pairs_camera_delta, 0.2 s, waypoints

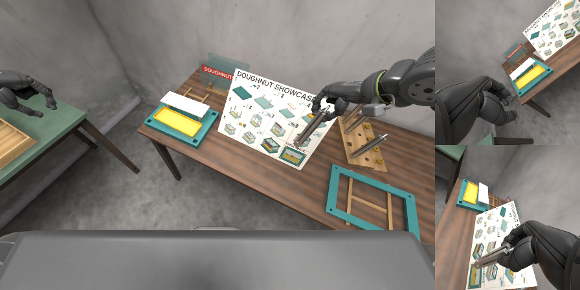R 275 -81 430, 1 52 85, -42 -77 48, 14, tips 13 24 104, 19 52 105, 5 51 105, -9 35 47, -18 35 42. L -409 -85 381, 0 52 85, -42 77 -48, 16, tips 12 -25 104, 20 -54 105, 5 -54 105, -8 -34 55, -18 -33 50. Base. Head 0 58. Camera 668, 0 -52 -85

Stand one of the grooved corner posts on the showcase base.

R: position x=-72 y=+1 z=+1 rotation rx=-0.1 ry=-3.3 rz=-4.4 grip=-14 thumb thumb_x=+2 thumb_y=+20 thumb_z=-7 index index_x=-1 index_y=-10 index_z=-4 middle middle_x=+0 middle_y=-8 middle_z=-4 ring ring_x=+0 ring_y=+0 ring_z=+0 little little_x=+1 little_y=-1 little_z=+1 | L: position x=+0 y=+0 z=+0 grip=+1 thumb thumb_x=+0 thumb_y=+1 thumb_z=+0 index index_x=-1 index_y=+0 index_z=+0 middle middle_x=+0 middle_y=+0 middle_z=+0 little little_x=+0 little_y=+0 little_z=+0 | base forward=+0 left=+0 turn_left=+0.0
